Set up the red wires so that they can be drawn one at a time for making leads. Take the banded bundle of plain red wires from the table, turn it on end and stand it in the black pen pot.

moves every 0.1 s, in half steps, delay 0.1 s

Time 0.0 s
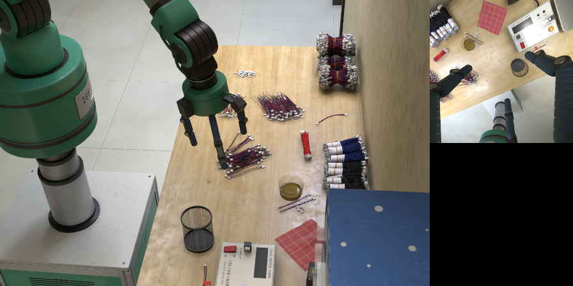C540 R491743525514599500512498401128e403597596

hold
R508502512496500496500
R520506530490500488494
R535512554482500482500
R547514571476500478488
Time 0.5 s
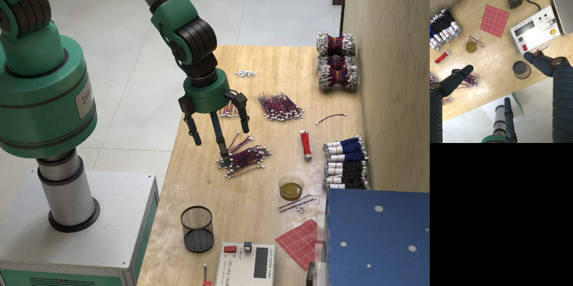C540 R495745530521598493512491401122e402595601

R557520589472498474500
R563524603472498472487
R567528613478496472500
R572532619486494470484
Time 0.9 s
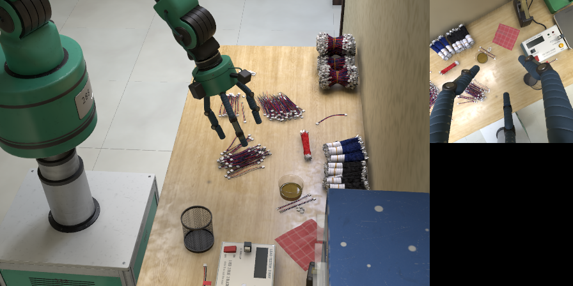C540 R507750550538589477510471405099e402593614

R572532619494492470500
R568534621498492474485
R570536623500492478500
R570540629502492482487
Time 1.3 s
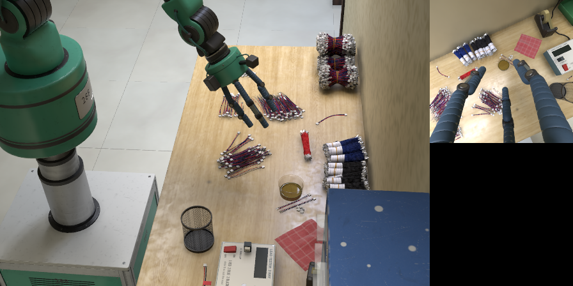C540 R521757573554580476509466406072e408596621

R570542627502492486500
R566544619502496490500
R563544607500500494494
R553540591498504500500
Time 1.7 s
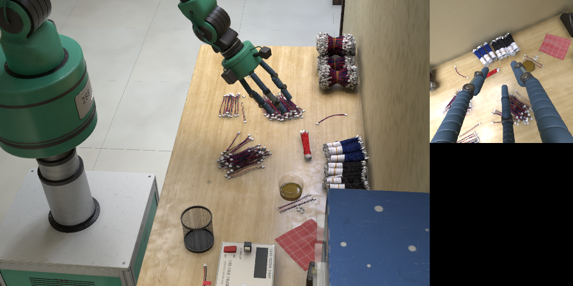C540 R534765597560576478508466406054e420603630

R545538577496506504500
R541538569494508504500
R537538560492510506500
R531538552490512510500
